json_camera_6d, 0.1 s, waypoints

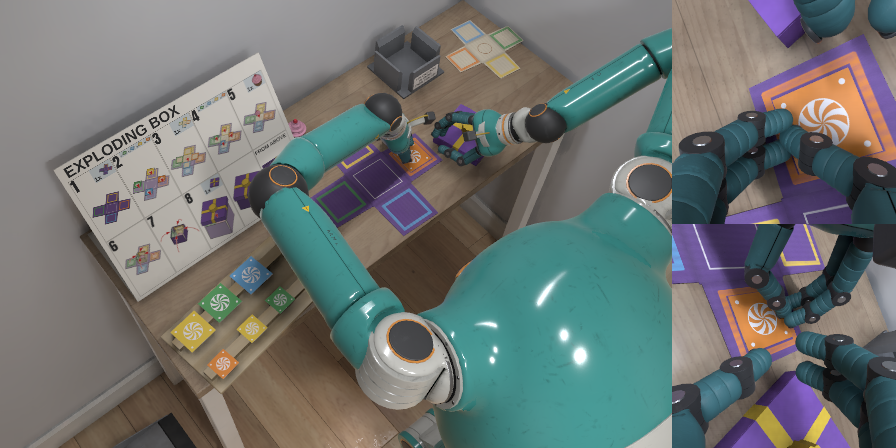R 219 -170 1485, -69 5 72, -20 -97 -12, 16, tips 0 -17 145, 12 16 146, -12 16 146. L 146 -169 1536, 26 14 95, 21 96 -20, 0, tips 0 6 143, 12 -2 146, -12 -1 144. Base. Camera 2021, 0 -52 -85
{"right": {"position": [0.219, -0.170, 1.485], "rotation": [-0.696, 0.229, -0.680, -0.202, -0.972, -0.122], "gripper": 0.016, "thumb": [0.000, -0.017, 0.145], "index": [0.012, 0.016, 0.146], "middle": [-0.012, 0.016, 0.146]}, "left": {"position": [0.146, -0.169, 1.536], "rotation": [0.941, -0.254, -0.224, 0.211, 0.958, -0.196], "gripper": 0.000, "thumb": [0.000, 0.006, 0.143], "index": [0.012, -0.002, 0.146], "middle": [-0.012, -0.001, 0.144]}, "base": [0.000, 0.000, 0.000]}

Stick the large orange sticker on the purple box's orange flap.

{"right": {"position": [0.224, -0.177, 1.483], "rotation": [-0.692, 0.230, -0.684, -0.197, -0.972, -0.127], "gripper": 0.016, "thumb": [0.000, -0.018, 0.146], "index": [0.012, 0.016, 0.147], "middle": [-0.012, 0.015, 0.147]}, "left": {"position": [0.145, -0.167, 1.539], "rotation": [0.941, -0.254, -0.223, 0.212, 0.957, -0.199], "gripper": 0.000, "thumb": [0.000, 0.010, 0.144], "index": [0.012, -0.004, 0.146], "middle": [-0.012, -0.005, 0.146]}, "base": [0.000, 0.000, 0.000]}
